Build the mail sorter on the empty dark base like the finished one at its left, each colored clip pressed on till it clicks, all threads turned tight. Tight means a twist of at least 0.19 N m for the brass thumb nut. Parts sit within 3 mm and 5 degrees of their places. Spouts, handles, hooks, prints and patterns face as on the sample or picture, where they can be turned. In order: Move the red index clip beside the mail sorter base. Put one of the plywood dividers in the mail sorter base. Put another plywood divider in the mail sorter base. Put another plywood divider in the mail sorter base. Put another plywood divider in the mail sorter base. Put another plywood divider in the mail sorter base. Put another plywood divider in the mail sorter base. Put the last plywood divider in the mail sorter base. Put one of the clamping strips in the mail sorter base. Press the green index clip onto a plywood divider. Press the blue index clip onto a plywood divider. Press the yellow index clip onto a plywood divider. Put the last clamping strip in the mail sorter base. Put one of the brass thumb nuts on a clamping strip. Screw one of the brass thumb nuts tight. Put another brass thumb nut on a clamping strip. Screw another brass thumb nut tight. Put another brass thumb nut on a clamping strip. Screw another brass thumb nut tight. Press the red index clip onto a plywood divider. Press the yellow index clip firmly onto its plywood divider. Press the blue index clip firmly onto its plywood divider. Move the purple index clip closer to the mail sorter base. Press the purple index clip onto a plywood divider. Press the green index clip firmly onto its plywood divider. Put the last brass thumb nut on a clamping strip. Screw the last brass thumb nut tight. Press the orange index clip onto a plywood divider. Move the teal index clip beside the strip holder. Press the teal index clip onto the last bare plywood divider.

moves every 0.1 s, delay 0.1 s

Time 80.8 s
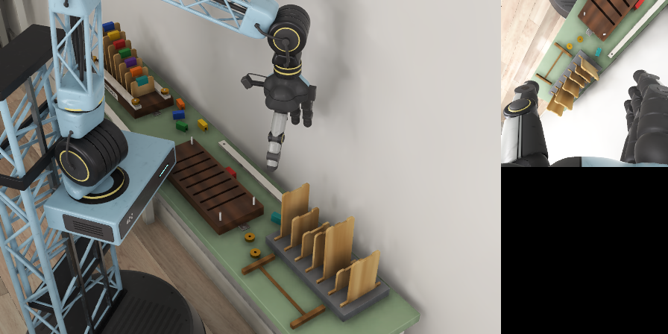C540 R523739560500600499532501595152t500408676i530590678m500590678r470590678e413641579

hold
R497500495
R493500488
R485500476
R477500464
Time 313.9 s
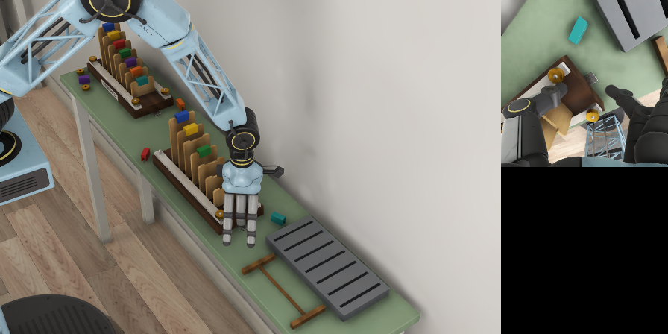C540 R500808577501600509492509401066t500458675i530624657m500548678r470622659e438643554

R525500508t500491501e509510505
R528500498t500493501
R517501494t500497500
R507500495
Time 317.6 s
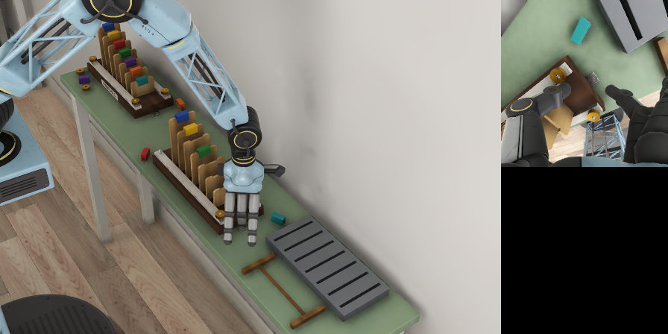C540 R499808575501600509493509401063t500461675i530624657m500548678r470623659e438642553

R501490503t500463498
R499489499t500498500
R499488497t500518501
R500492498t500523502
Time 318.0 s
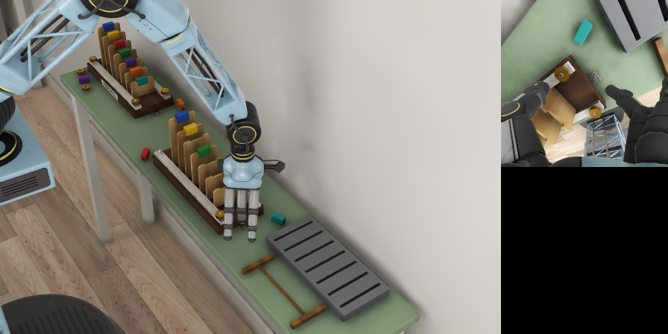C540 R500804576502600509492509401095t500429675i530624657m500548678r470623659e435639554

Rt500518500
hold
hold
R500494501t500499500m500502500
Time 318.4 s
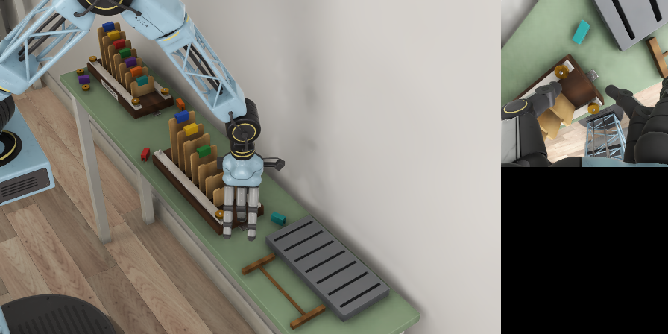C540 R500802575502600509492509401075t500449676i530624657m500548678r470623659e435639553

R501489502t500499500
R502489503500499500500
R503493503t500502500m500498500r500502498
R504497502500498501500t500506495m500494494
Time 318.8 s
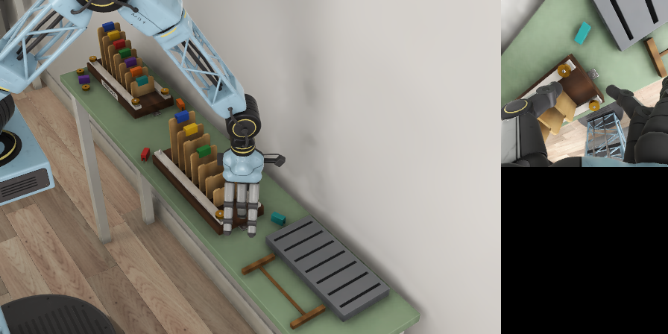C540 R500799576502600509492509401076t500449676i530624657m500549678r470623659e433637554

R504498502t500509490m500490489
R504500502500498500500t500511485m500489485
R504500503t500511486m500490487
R503500503499498500500t500510490m500491492
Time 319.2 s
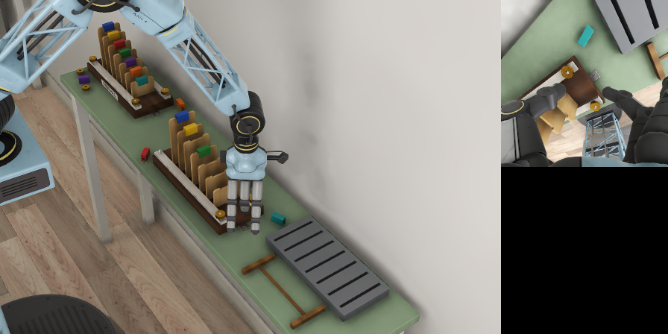C540 R502799577501600509495509401054t500459665i530624657m500537666r470622659e434638554

R503500503499498500500m500497497
R504503505499494501500m500497499
R505505507499490501500t500502500m500496499
R506508509498486501500t500496506m500495499e510510502
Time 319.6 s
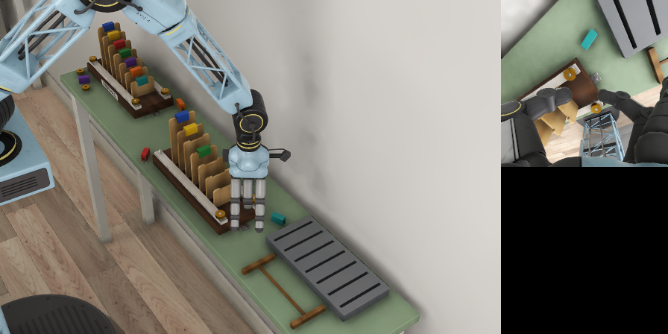C540 R503799578500600508501508400039t500468656i530624657m500531661r470622660e436639556

R505510511497483501500t500502502i500495504m500484494r500499500e511511504
R504511511497481501500t500502500i500501500m500499500r500504496
R504511511497481501500
R502510510497482501500r500505496
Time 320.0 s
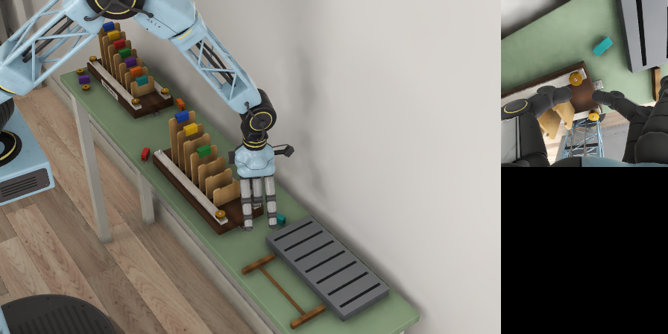C540 R505803582497600503525504403030t500469659i530623658m500522658r470620661e440644558

R502510509497483501500r500505496
R502511508497485501500r500504496
R501511507497488501500r500502498
R500512504498493500500r500502498
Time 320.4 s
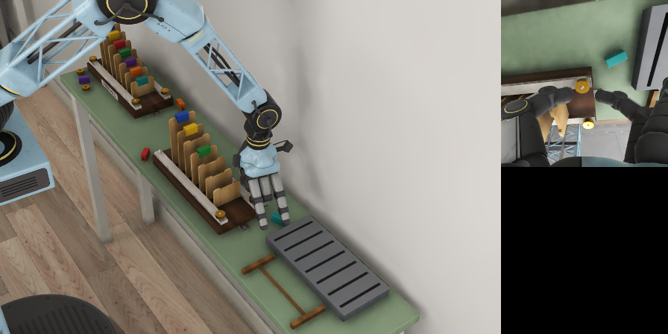C540 R506808586495600498546501411033t500470658i530625657m500527660r470623658e444648562

R500511501
R500508500
R500503500500500500500
hold
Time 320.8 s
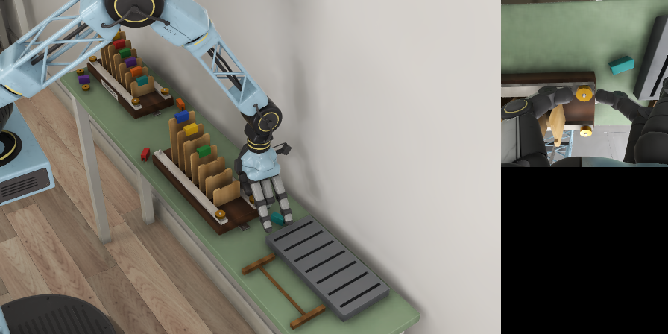C540 R506811586495600497550500413033t500470658i530625657m500527660r470623659e445650563

Rt500502500m500499500r500502498
Rt500505500m500495500
hold
Rt500504500m500495500
Rt500503500m500495500
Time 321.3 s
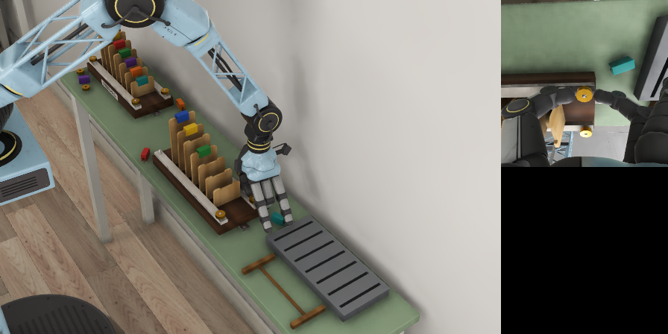C540 R506811586495600497550500414026t500474658i530625657m500523660r470622660e445650563

Rt500503500m500495500
Rt500503500m500501500
Rt500501499i500499501m500495498
Rt500509495i500494505m500483491r500499500
Rt500515491i500493506m500472484r500496503
Rt500517490i500493506m500471481r500493506
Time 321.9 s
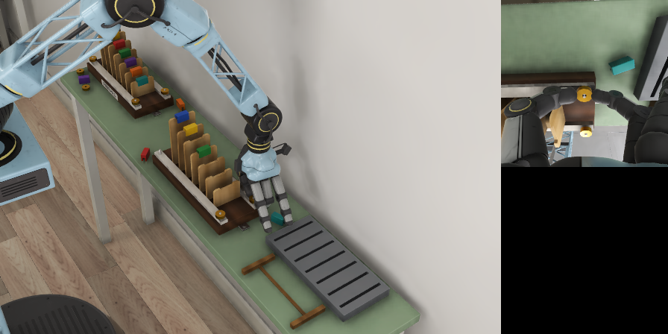C540 R506811586495600497550500414020t500477658i530624658m500520660r470621660e445650563

Rt500518490i500492506m500470481r500494505
Rt500518490i500492506r500495503
Ri500492506r500496503
R499499501500502500500i500492505r500497502
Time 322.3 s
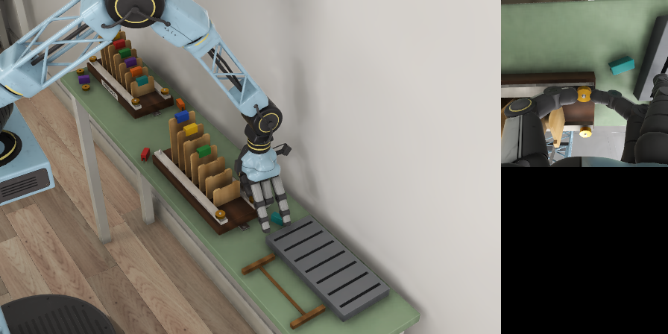C540 R506811586495600497550500414017t500478657i530614666m500519659r470611668e446650563

R500500501500512500500i500492505
R500500501500523500500i500492505e500499504
R500500500500530500500i500492504
R500500500500530500500r500499501
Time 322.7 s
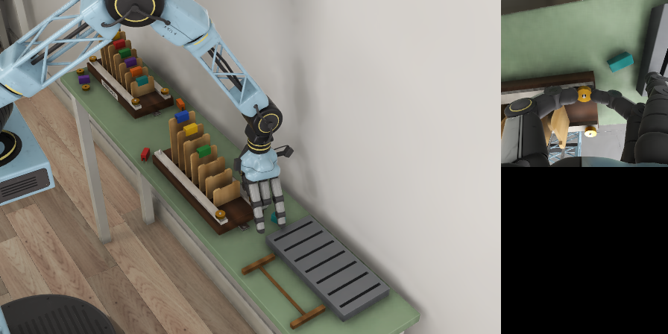C540 R506811586494600498532500405018t500478657i530604672m500519660r470608670e445650564

R500500500500520500500
Ri500496502
Ri500496502r500500499
hold
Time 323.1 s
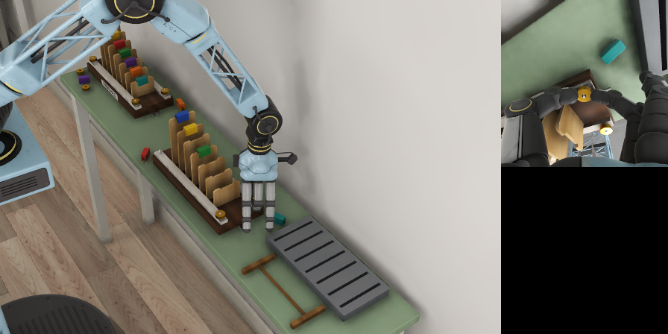C540 R506811586494600500510500401018t500478657i530598675m500519660r470606672e445650566

R500500501500503500500
R500500501500514500500
R500500500500525500500
R500500500500531501500
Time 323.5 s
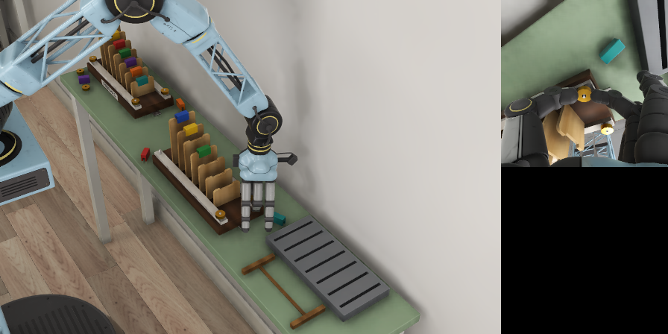C540 R506811586494600500499500400018t500478657i530595676m500519660r470602674e445649567

R500500500500530501500e498499508
R500500500500520500500
R500500500500510500500
hold
